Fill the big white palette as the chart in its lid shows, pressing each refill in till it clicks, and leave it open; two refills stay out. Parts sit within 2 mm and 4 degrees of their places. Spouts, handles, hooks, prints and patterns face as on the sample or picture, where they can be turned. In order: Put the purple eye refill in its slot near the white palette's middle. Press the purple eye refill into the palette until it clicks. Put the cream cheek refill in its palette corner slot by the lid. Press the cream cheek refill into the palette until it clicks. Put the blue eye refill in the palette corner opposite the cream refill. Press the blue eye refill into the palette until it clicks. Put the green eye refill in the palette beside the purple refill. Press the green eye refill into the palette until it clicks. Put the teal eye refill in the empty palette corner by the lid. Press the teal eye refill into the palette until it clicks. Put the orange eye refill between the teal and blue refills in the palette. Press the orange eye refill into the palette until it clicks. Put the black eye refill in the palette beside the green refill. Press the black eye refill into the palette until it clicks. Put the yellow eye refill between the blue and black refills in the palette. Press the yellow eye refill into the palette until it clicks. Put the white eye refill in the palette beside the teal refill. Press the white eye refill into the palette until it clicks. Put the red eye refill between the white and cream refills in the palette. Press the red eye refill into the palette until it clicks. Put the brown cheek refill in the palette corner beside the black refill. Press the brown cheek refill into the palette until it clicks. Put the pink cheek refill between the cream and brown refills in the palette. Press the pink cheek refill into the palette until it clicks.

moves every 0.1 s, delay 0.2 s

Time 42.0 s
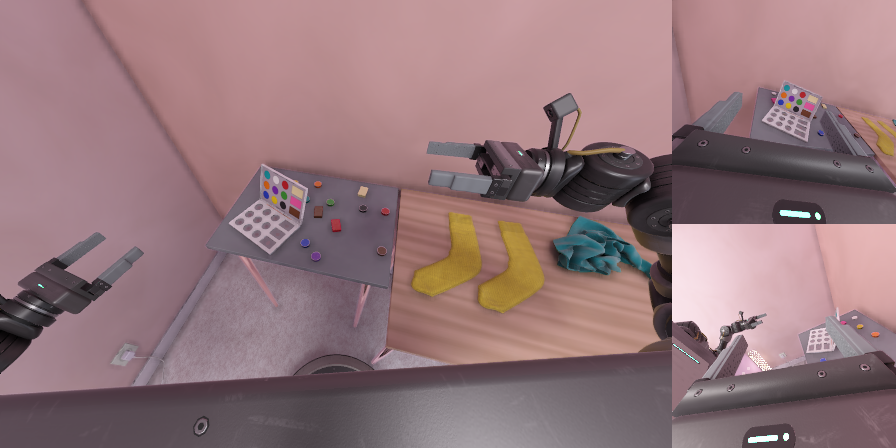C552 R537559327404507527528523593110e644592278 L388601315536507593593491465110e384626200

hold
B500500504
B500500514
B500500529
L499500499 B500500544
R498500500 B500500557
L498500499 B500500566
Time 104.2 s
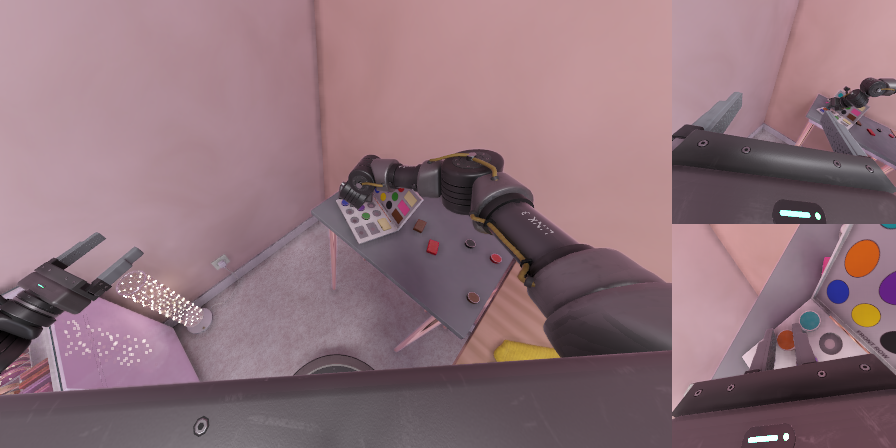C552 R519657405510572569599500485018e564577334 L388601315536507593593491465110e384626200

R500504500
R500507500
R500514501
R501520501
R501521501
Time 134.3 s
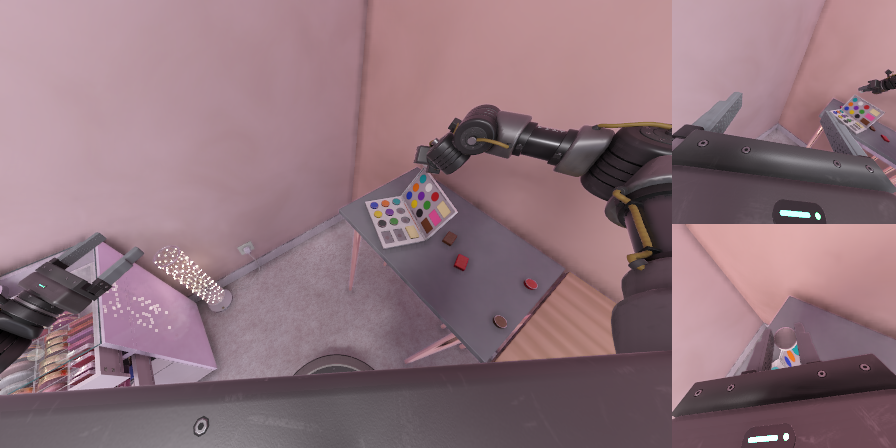C552 R573618405520563575597500474030e613558323 L388602315536507593593491465110e384626200

R485553480499515499500e443511518
R490554482499513500500e449513512
R493547487500510500500e459512508
R496539489500507500500e470516503
R498527493500504500500e483515500
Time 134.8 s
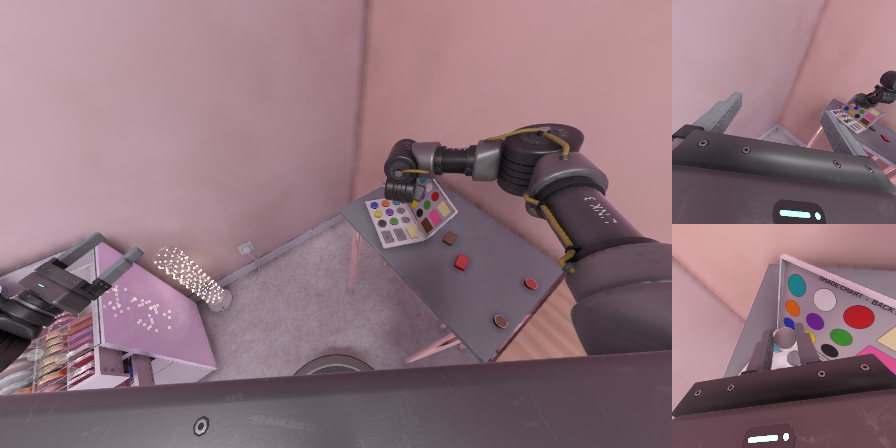C552 R562642394540564566586500449030e585565334 L388601315536507593593491465110e384626200

R499519495500503500500
R500509498
hold
hold
hold
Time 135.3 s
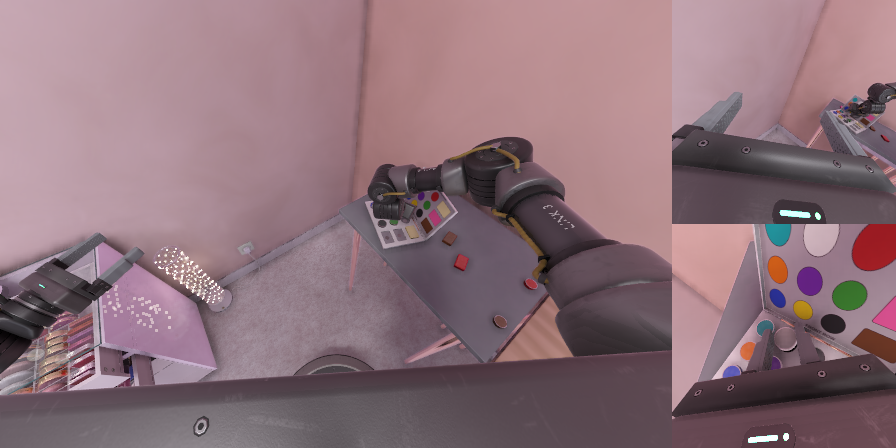C552 R561655391545564562581500442030e575572334 L388602315536507593593491465110e384626200

hold
R501505500
R501509501
R500510501
R500508500500500501500
R500507500
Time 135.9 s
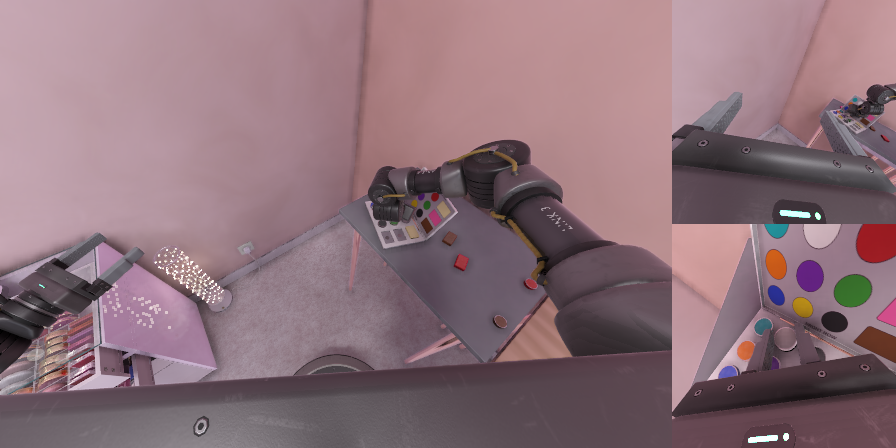C552 R561658391545564562581499442030e575573334 L388602315536507593593491465110e384626200

R500506500500500500510
R500504500500500500505
hold
hold
hold
